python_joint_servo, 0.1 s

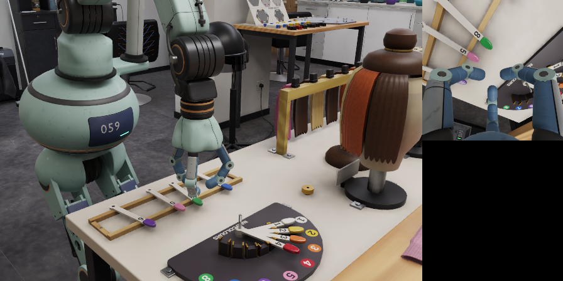R joints 13 41 96 4 35 -18, 501 -124 67, 1 0 -100, 100 2 1, 28, tips 0 -22 132, 19 11 133, -19 11 132. Torso joints 274. Base. Camera 995 -644 448, -62 70 -36, 75 67 1
arm.servo_j([0.234, 0.717, 1.668, 0.065, 0.613, -0.307])
arm.gripper.move(0.028)
arm.move_thumb(0.000, -0.022, 0.132)
arm.move_index(0.019, 0.011, 0.133)
arm.move_middle(-0.019, 0.011, 0.132)
torso.move(0.274)
base.move(0.000, 0.000, 0.000)

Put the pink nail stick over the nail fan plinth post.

arm.servo_j([0.259, 0.644, 1.856, 0.086, 0.508, -0.315])
arm.move_thumb(0.000, -0.021, 0.133)
